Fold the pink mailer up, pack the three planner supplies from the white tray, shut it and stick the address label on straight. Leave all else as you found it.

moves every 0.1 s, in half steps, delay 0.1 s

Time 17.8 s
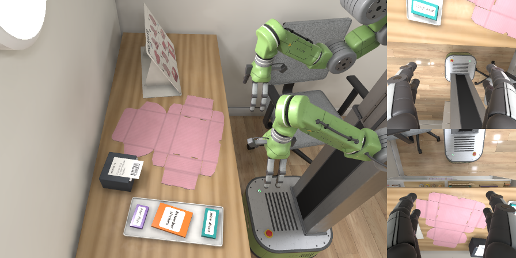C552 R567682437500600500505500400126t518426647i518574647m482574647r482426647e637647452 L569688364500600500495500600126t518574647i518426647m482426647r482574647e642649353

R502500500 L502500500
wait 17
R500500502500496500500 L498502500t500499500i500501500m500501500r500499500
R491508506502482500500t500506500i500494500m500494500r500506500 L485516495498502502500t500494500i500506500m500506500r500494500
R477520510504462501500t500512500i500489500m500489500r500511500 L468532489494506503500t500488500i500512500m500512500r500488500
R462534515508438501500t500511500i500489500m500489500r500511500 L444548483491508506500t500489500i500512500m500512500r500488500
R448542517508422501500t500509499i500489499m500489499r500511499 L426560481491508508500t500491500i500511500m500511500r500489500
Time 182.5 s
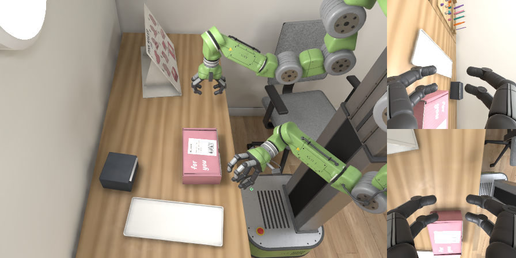C552 R526705462500600500600500501049t519468632i518533632m482533632r482467632e599666456 L545709360423530443463407501050t518533632i518467632m482467632r482533632e645685339

hold
hold
hold
hold
hold
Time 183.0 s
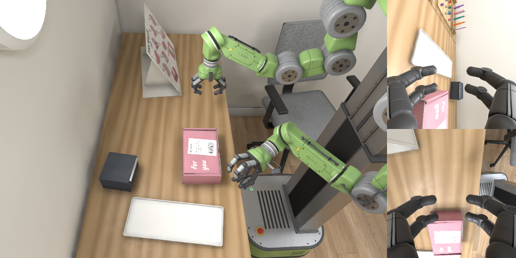C552 R526705462500600500600500501049t519468632i518533632m482533632r482467632e599666456 L545709360423530443463407500050t518533632i518467632m482467632r482533632e645685339

done
